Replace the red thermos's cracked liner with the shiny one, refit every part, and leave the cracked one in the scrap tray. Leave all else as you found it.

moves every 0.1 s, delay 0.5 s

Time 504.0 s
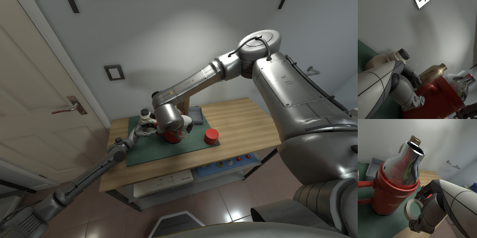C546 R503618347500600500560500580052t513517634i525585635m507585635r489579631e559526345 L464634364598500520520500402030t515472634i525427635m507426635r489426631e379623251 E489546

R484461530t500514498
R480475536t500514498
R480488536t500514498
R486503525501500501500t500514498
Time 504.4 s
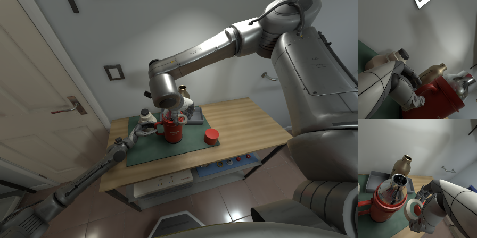C546 R501594350500600500560500580052t513517634i525585635m507585635r489579631e564511340 L464633364598500520520500402030t515472634i525427635m507426635r489426631e380623251 E489546

R494513513t500514498
R499510504t500514498
Rt500514498
R501500498t500514498
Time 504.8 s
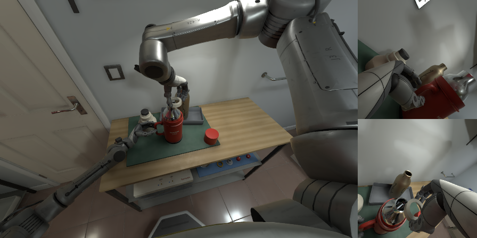C546 R494582363500600499560500580052t513517634i525585635m507585635r489579631e562507338 L464633364598500520520500402030t515472634i525427635m507426635r489426631e380623251 E489546

Rt500514498
Rt499514498
Rt499514498
R501501499t499514498
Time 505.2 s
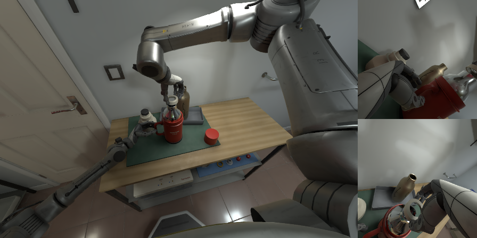C546 R491585368500600500560500580052t513517634i525585635m507585635r489579631e558510340 L464633364598500520520500402030t515472634i525427635m507426635r489426631e380624251 E489546

R499502499499500500500t499514498
R499505499t499514498
R500507499t499514498
R501509499t499514498
R501511499t499514498
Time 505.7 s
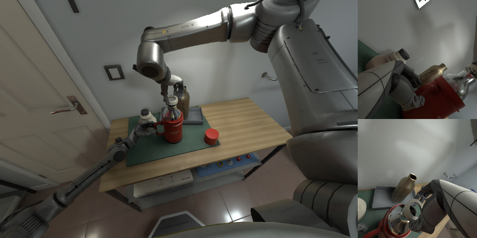C546 R491586368500600500560500580052t513517634i525585635m507585635r489579631e558510340 L464634364598500520520500402030t515472634i525427635m507426635r489426631e380623251 E489546

R501511499t499514498
R501509498t499514498
R501506498t499514498
Rt499514498
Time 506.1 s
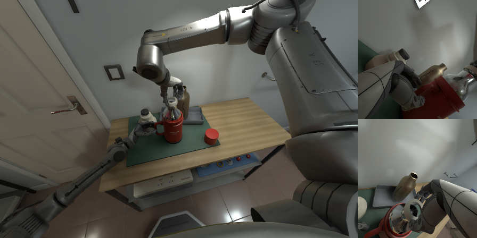C546 R490588368500600499560501580052t513517634i525585635m507585635r489579631e557511340 L464633364598500520520500402030t515472634i525427635m507426635r489426631e380623251 E489546

Rt499514498
Rt499514498
Rt499514498
Rt499507500i500495500m500497500
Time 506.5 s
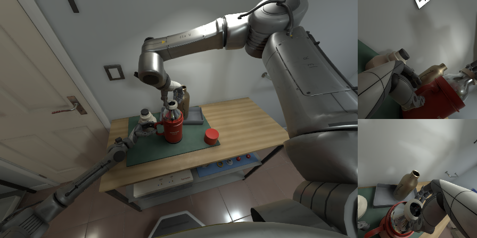C546 R490593368500600499560501580052t513517634i525585635m507585635r489579631e557514341 L464634364598500520520500402030t515472634i525427635m507426635r489426631e380623251 E489546

Rt500501500i500500501m500499500
R501500499500499501500t500499500i500501500m500501500r500501500
Rm500501500
R501499499t500499500i500501500m500501500r500502500
R501496499i500501500m500502500r500502500
R498491501t499495500i500505500m500505500r500506500
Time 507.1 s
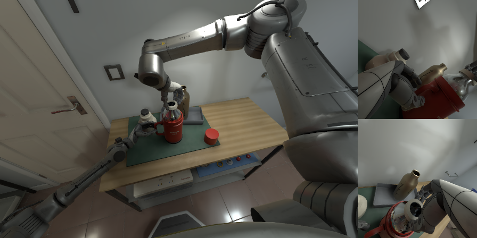C546 R490593368500600499560501580053t513516634i525586635m507585635r489579631e556514342 L464633364598500520520500402030t515472634i525427635m507426635r489426631e380623251 E489546

R494485503t499492500i500508500m500508500r500512500
R483485509t498490500i500511500m500510500r500517500
R468490517t498489500i500511500m500511500r500517500
R457498523m500509500
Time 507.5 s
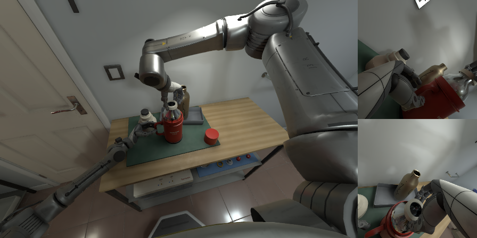C546 R490593368499600499559501581056t513514634i525587635m507587635r489581631e557514341 L464634364598500520520500402030t515472634i525427635m507426635r489426631e380623251 E489546

R453505525t499495500m500505500
R456515524501500500500
R461527521
R466536518
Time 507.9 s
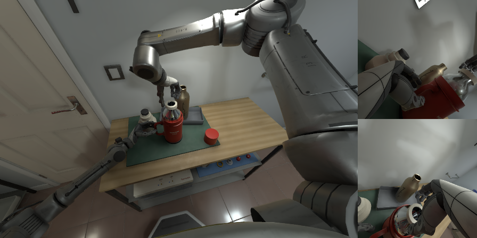C546 R482588373499600499559501581077t511504634i525599636m507597635r489598632e549513341 L464633364598500520520500402030t515472634i525427635m507426635r489426631e379624251 E489546

R469541517
R471543516502500501500
R473544515
R478543512
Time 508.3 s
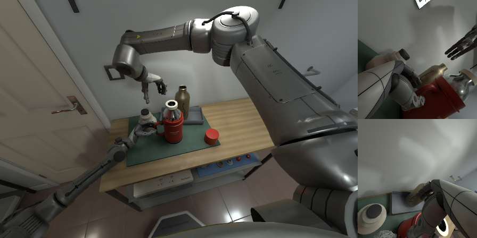C546 R463594384500600498559501580086t510499634i525602635m507602635r489603632e530522340 L464634364598500520520500402030t515472634i525427635m507426635r489426631e380624251 E489546

R486540507
R493529504
R499513501
hold
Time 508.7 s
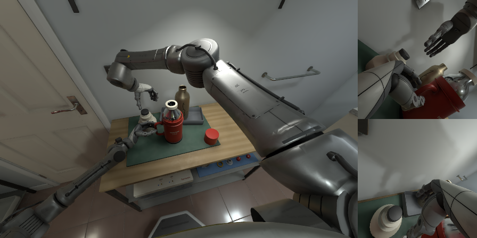C546 R450613391500600499560501580086t510499634i525602635m507602635r489603632e512539337 L464634364598500520520500402030t515472634i525427635m507426635r489426631e380624251 E489546

R502499498501501500500
hold
R501499499
hold
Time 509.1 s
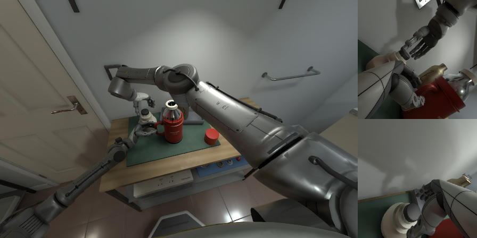C546 R445625394500600499560501580086t510499634i525602635m507602635r489603632e504549333 L464634364598500520520500402030t515472634i525427635m507426635r489426631e381624251 E489546

hold
hold
hold
R503499498
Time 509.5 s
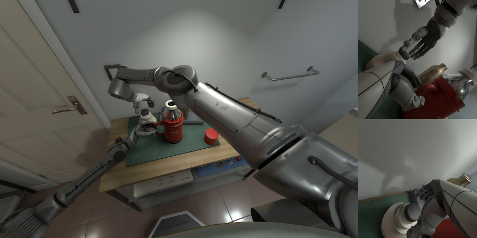C546 R445625394500600500560500580086t510499634i525602635m507602635r489603632e504549332 L464634364598500520520500402030t515472634i525427635m507426635r489426631e380624251 E489546

hold
R502498498
hold
hold
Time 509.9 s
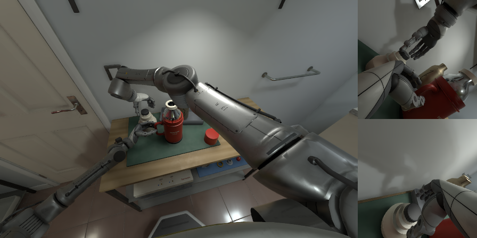C546 R445625394500600500560500580086t510499634i525602635m507602635r489603632e503549332 L464634364598500520520500402030t515472634i525427635m507426635r489426631e380624251 E489546

R502506498t500501500i500498500m500498500r500499500 L503498499t500498500i500502500m500502500r500502500
R501514498t501504500i500495500m500495500r500496500 Lt501495500i500505500m500505500r500505500
R501521498 Lm500505500
R502524499t501504500i500495500m500495500r500496500 Lt501496500i500505500m500505500r500505500
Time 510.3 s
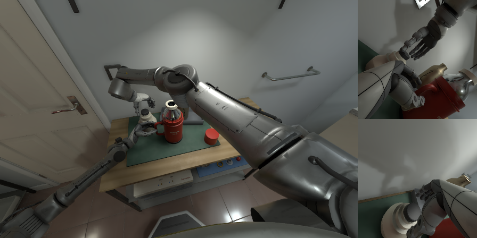C546 R445625394500600500560500580086t510499634i525602635m507602635r489603632e504549333 L464634364598500520520500402030t515472634i525427635m507426635r489426631e380624251 E489546

R502519498t501504500i500495500m500495500r500496500 Lt501496500i500505500m500505500r500505500
R502512498t501504500i500495500m500495500r500496500 L503498498i500505500m500505500r500505500
R502505499t501504500i500495500m500495500r500496500e499513497 L503498498t501496500i500506500m500505500r500505500
R502501498t501504500i500495500m500495500r500495500e499510498 Lt500501500i500506500m500506500r500505500
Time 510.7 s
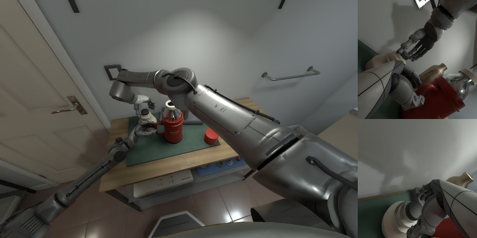C546 R445631393500600500560500580079t511503634i525598635m507598635r489600632e503553332 L464634364598500520520500402022t515469634i525430635m507430635r489429631e381624251 E489546

Rt501504500i500495500m500495500 Li500502500m500506500r500505500
Rt501505500i499500500m500495500r500495500 Lt501485496i498508497m499504498r500506500
R501499498t500509500i499496500m500498500r500494500 Lt504468487i497515493m499506496r500504500
Rt502526497i499486499m500494499 Lt506457478i496521489m499510493r500507497
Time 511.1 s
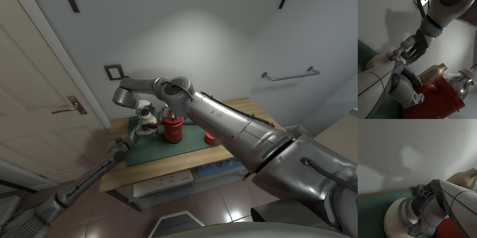C546 R445637393500600500560500580070t511506634i525593635m507593635r489596632e502557331 L465634363598500520520500402014t516465634i525435636m507435636r489435631e381625250 E489546

Rt503541492i499476497m500489498 Lt505459479r500509496
Rt504544490i498474496m500486497 Lt505460479i496523489m500512494
Rt504545489i498472495m500484497r499498500 Lt505460479r500508497
Rt504545488m499483496r499496500 Lt505460479
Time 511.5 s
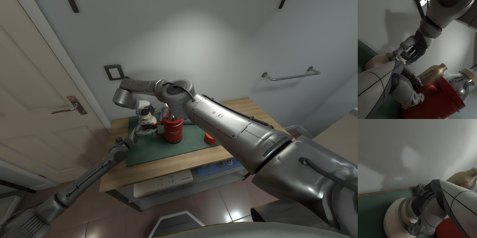C546 R445637393500600500560500580065t512509634i525591635m507590636r489590632e502559331 L464634364598500520520500402010t516465634i525439635m506438636r489439632e381625250 E489546

R502498498t504544488 Lt505460479
R502496498t504544488 Lt505460479
R502490499500496500500t504544488i497471494 Lt505460479
R502481499500489500500t503544488 Lt504460479r500509496
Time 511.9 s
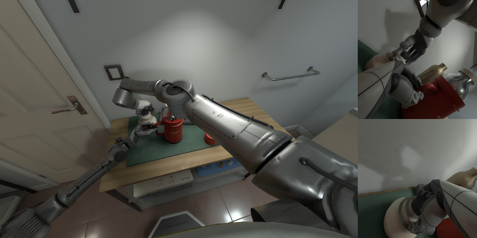C546 R445637393500600500560500580062t512512634i525590635m507590636r489586632e502559331 L465634364598500520520500402008t516463634i524439635m507438635r489439632e381625250 E489546

R502469499500484500500t503544488 Lt504460479
R502457499500483501500t503544488i498471495 Lt504460479
R503449498500483501500t503544488 Lt504460479r500508497
R505446497499483500500t503544488 Lt504460479
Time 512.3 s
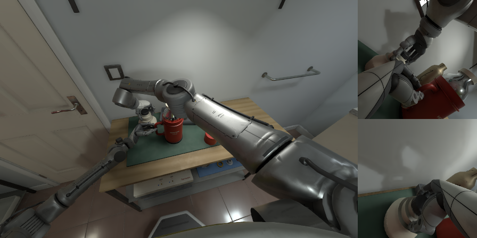C546 R445636393500600500558500581061t512512634i526590635m506590635r488583632e503557332 L465634363598500520520500402008t516463634i520439635m507438635r489439632e381624251 E489546

R507445496499483500500t503544488m500484497 Lt504460479
R510445494499484500500t503544488 Lt503460479r501508496
R514446493500484500500t503544488 Lt503460479
R517448492500483500500t503544488 Lt503460480
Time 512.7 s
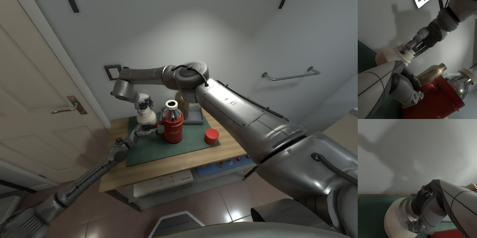C546 R445622393500600500540500592061t512512634i525590635m506590635r488583632e512548337 L465634363598500520520501402008t516463634i520439635m507438635r488439632e381624250 E489546

R520449490499483500500t503544488 Lt503460480
R523450488499483500500t503544488 Lt503460480r500507497
R525452487499483501500t503544488 Lt503460479
R526453486499484500500t503544488 Lt502460479
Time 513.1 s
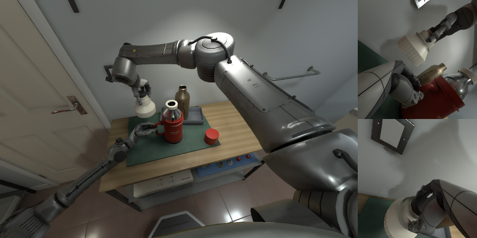C546 R448599391500600500515500599061t512512634i526590635m506590636r488583632e525531341 L465634363598500520520501402008t516463634i520439635m507438635r488439632e381624251 E489546

R528454485500484500500t503544488 Lt502460480
R532458483500483500500t502544488 Lt502460480
R538468481499483500500t502544488 Lt502460480
R544481478499483500500t502544488 Lt502460479
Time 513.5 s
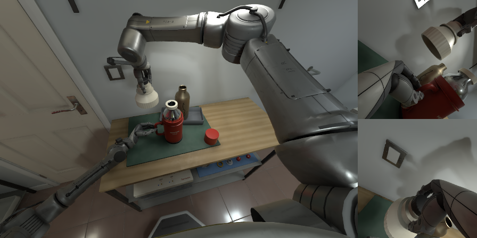C546 R458576386500600500486500599061t512512634i526590635m506590636r488583632e547515341 L465633363598500520520500402008t516463634i520439635m507438635r489439631e380624251 E489546

R547494476499483500500t502544488 Lt501460479r500508497
R546504476499483500500t502544488 Lt501460480
R536511481498483500500t502544488 Lt501460480
R521517489498484500500t502544488 Lt501460480
